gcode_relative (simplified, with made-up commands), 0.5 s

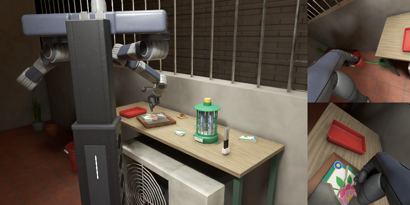R 546 -150 74, 6 1 -100, 89 46 6, 0, tips 25 47 82, 17 51 126, 6 44 79, -10 40 69, -24 39 65. L 497 269 330, 0 0 -100, -100 0 0, 96, tips 15 12 123, 21 -106 124, 4 -106 125, -13 -107 122, -28 -104 102. Base. Camera -1032 -297 568, 96 8 -27, 8 -100 -3

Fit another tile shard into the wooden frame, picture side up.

T1 G91 G1 X3.8 Y21.6 Z-4.4 A-0.7 B1.9 C0.0 S0.0
T1 M100 (thumb) -0.8 -1.9 -0.4
T1 M100 (middle) -0.3 -0.1 -3.7
T1 M100 (ring) -0.6 0.2 -1.0
T1 M100 (little) -0.1 -0.4 -1.0
